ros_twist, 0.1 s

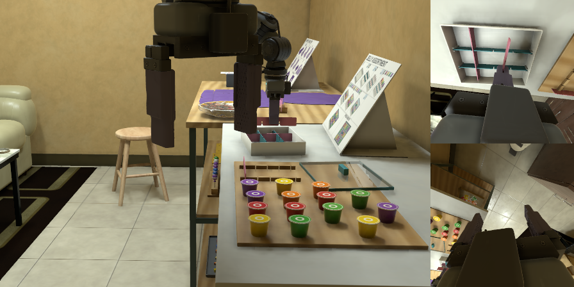R 578 -213 278, 0 0 -100, 0 -100 0, 94. L -106 528 90, 0 0 -100, 77 -63 0, 1. Base. Camera 1000 -517 389, -78 58 -24, 60 80 1

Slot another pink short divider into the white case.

right_twist: {linear: {x: 0.000, y: 0.000, z: 0.000}, angular: {x: 0.00, y: 0.00, z: 0.00}}
right_gripper: {position: 0.094}
left_twist: {linear: {x: -0.049, y: 0.058, z: -0.006}, angular: {x: -0.01, y: -0.01, z: 0.37}}
left_gripper: {position: 0.000}
cmd_vel: {linear: {x: 0.000, y: 0.000}, angular: {z: 0.00}}
